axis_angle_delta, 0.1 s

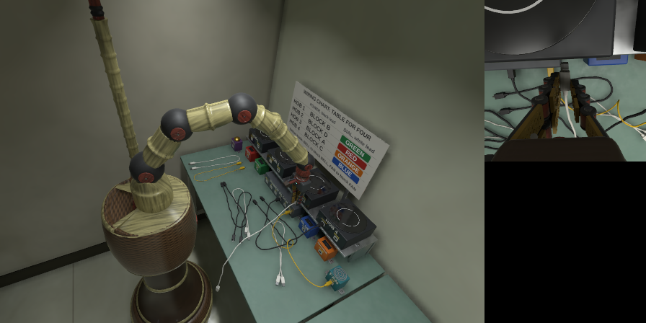R 716 -66 172, 8 1 -100, 14 -99 0, 15. Base. Camera 124 -779 1164, 27 71 -65, 95 -30 7

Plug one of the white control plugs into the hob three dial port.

position: 0.0 0.0 0.0; gripper: 0.0
base: 0.0 0.0 0.0
